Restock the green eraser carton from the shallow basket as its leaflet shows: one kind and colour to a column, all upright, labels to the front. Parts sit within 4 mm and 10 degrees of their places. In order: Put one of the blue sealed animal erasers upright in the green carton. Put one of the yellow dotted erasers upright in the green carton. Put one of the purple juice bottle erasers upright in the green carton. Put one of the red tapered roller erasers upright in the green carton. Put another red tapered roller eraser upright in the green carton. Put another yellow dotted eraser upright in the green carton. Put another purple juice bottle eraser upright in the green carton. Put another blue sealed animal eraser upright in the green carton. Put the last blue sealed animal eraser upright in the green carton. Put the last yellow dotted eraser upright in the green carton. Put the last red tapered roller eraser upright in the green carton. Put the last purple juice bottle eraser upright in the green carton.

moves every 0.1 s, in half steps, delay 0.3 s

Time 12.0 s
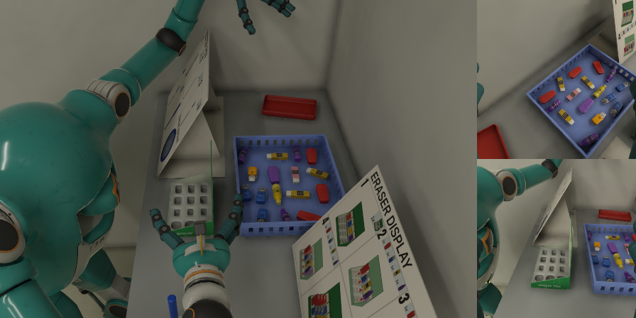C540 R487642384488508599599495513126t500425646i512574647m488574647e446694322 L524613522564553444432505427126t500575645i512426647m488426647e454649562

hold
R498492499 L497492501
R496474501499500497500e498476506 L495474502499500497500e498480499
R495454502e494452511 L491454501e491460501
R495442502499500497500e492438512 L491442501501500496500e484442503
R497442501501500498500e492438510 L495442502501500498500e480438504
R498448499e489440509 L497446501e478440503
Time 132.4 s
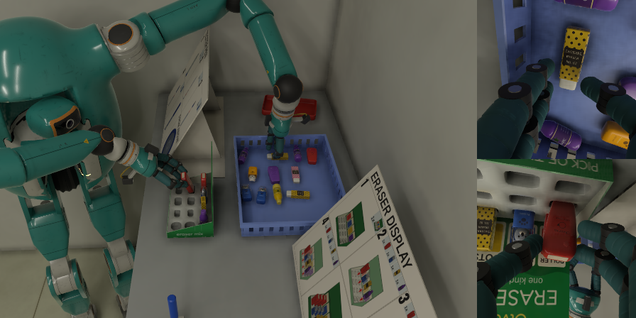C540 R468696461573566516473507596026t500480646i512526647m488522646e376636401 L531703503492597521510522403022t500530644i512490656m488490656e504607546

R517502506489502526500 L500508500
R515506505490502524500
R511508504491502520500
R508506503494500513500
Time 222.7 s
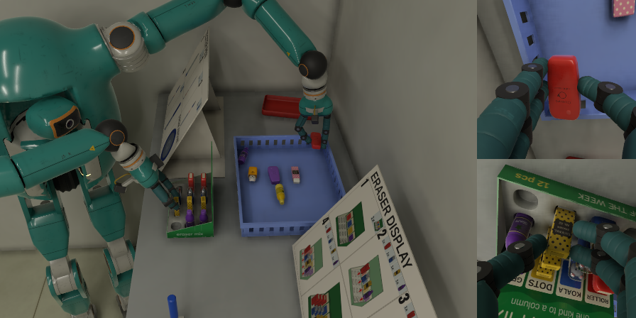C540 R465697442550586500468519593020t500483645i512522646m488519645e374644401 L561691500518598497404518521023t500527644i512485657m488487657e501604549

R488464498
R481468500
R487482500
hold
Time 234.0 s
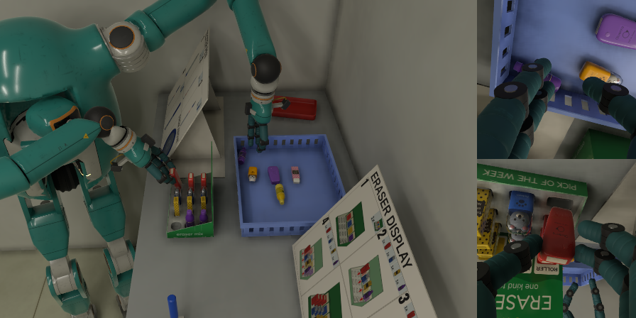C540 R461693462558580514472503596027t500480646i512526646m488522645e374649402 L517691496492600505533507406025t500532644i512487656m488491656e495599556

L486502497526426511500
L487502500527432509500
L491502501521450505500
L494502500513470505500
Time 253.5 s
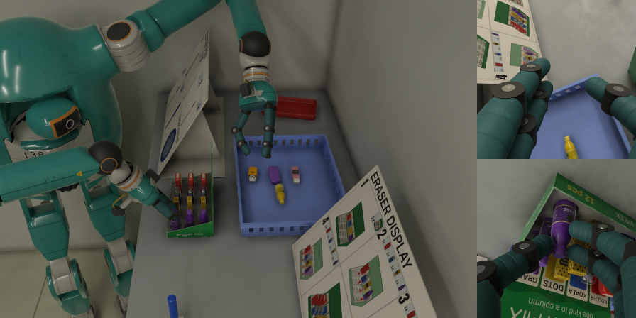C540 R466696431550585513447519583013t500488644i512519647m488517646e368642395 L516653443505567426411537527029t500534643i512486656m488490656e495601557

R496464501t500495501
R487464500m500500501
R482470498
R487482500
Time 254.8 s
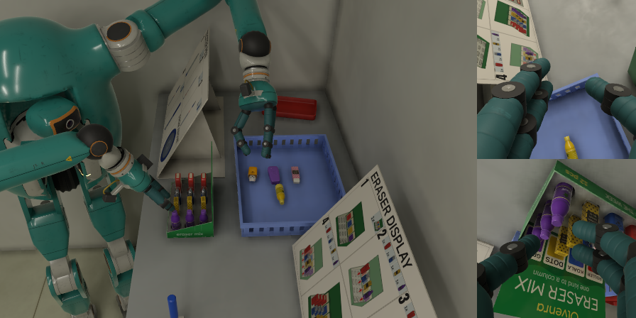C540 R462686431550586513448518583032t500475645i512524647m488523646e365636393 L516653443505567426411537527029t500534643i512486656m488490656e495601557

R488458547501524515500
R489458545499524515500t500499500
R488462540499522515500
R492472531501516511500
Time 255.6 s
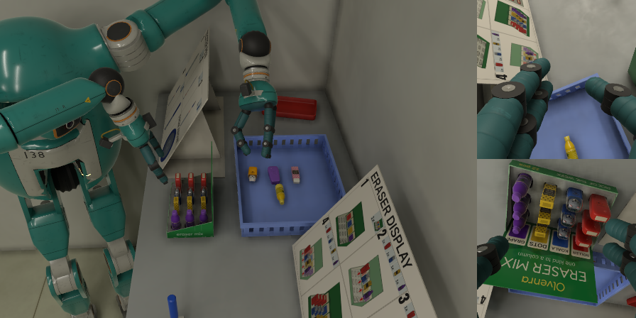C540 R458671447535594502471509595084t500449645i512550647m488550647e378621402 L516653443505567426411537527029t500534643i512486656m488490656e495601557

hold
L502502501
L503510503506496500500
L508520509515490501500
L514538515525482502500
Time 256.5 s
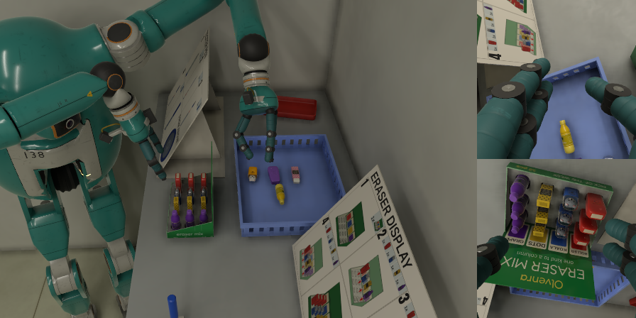C540 R458670448534594501472509596084t500449645i512550647m488550647e379620403 L519660445512576437409533523029t500534643i512486656m488490656e497601555

L524566527541466497500
L526566528540466495500
L524568527539468492500
L520566522532474492500
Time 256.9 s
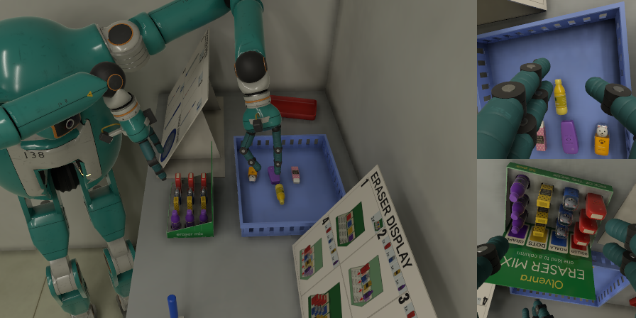C540 R458670448534594501472509596084t500449645i512550647m488550647e379620403 L525674452524591466405529510029t500534643i512486656m488490656e503604546

L516562516523480495500e519526451
L508546509514488496500
L503528503
L499516502
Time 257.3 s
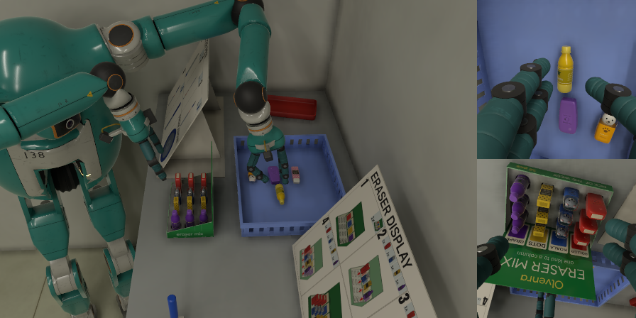C540 R458670448534594501472509596084t500449645i512550647m488550647e379620403 L530687457533594494405532499029t500534643i512486656m488490656e509611533

hold
L500500500500500500500
hold
L500502500
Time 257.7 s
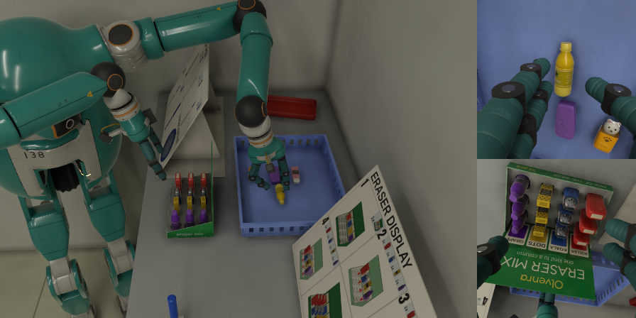C540 R458670448534594501472509596084t500449645i512550647m488550647e379620403 L531694459534594501406534496029t500534643i512486656m488490656e511614528

L499510496501500498500
L500520494
L500526494501502498500
L501524498
L500518500
L498512499
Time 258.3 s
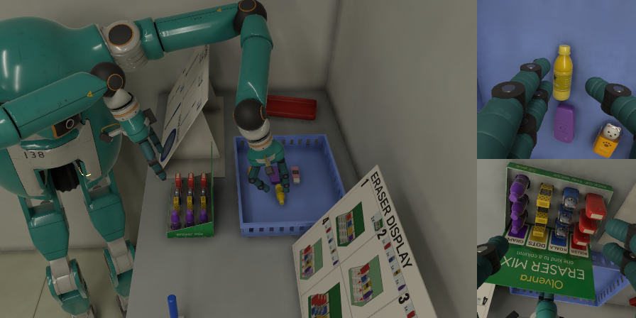C540 R458670448534594501472509596084t500449645i512550647m488550647e379620403 L531697458535594502406535496029t500534643i512486656m488490656e511615527

L496506499499500502500
L494502500499500504500
L492498499498500506500
L487498500499500508500
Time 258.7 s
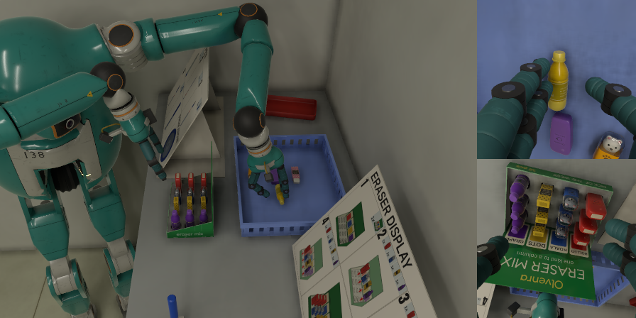C540 R458670448534594501472509596084t500449645i512550647m488550647e379620403 L531701458536593502407536497029t500534643i512486656m488490656e512617525

L489498501499500508500
L492498499499500508500
L494500500
L496500501501500503500
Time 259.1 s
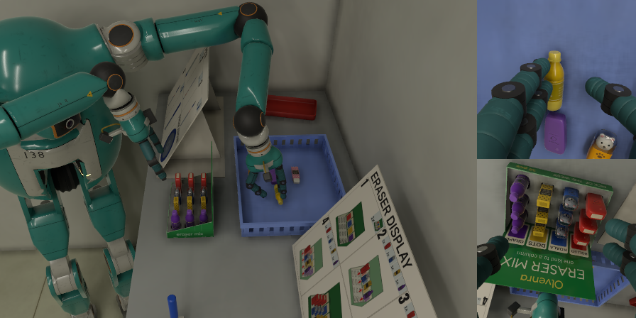C540 R458670448534594501472509596084t500449645i512550647m488550647e379620403 L529701458533595501406533496029t500534643i512486656m488489656e512616526

hold
L500498500499500502500
hold
L500494500
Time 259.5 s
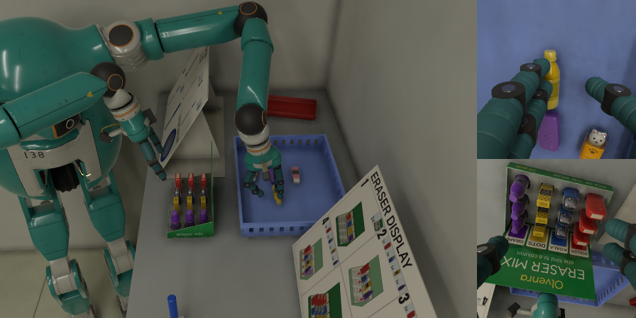C540 R458670448534594501472509596084t500449645i512550647m488550647e379620403 L527700458528596501404528496029t500534643i512486656m488489656e512616526

L500486500
L501472498
L501444498
L500420500
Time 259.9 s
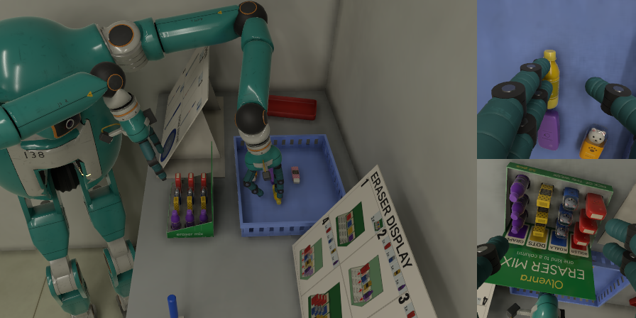C540 R458670448534594501472509596084t500449645i512550647m488550647e379620403 L527700458527596501404527496029t500534643i512486656m488489656e511616527

L498414499
L498424499
L500454500
hold
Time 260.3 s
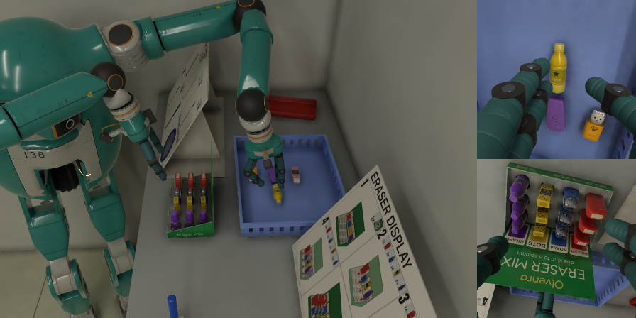C540 R458670448534594501472509596084t500449645i512550647m488550647e379620403 L527688458527596501404527496029t500534643i512486656m488489656e510612529

L502500501
hold
hold
hold
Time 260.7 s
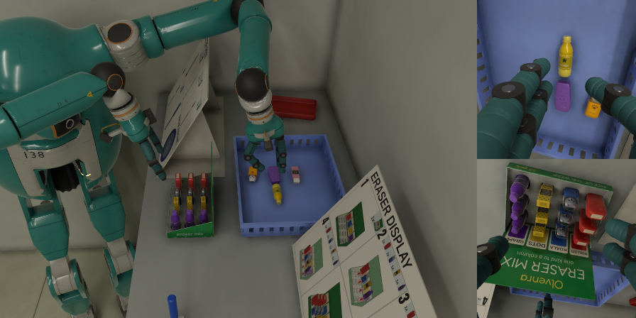C540 R458670448534594501472509596084t500449645i512550647m488550647e379620403 L527678458527596501404527496029t500534643i512486656m488489656e509609531

hold
hold
hold
hold
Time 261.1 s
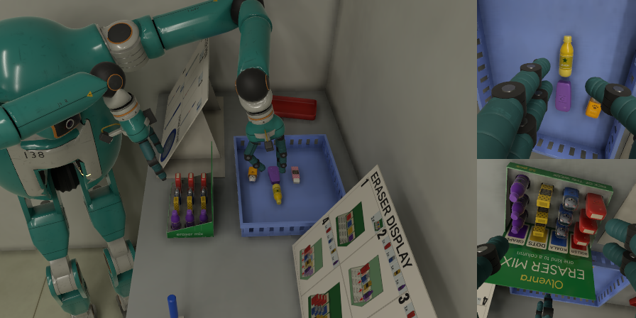C540 R458670448534594501472509596084t500449645i512550647m488550647e379620403 L527678458527596501404527496029t500534643i512486656m488489656e509609531

hold
hold
hold
hold
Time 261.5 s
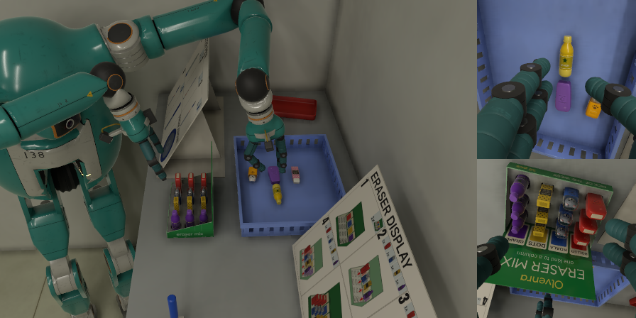C540 R458670448534594501472509596084t500449645i512550647m488550647e379620403 L527678458527596501404527496029t500534643i512486656m488489656e509609531

done
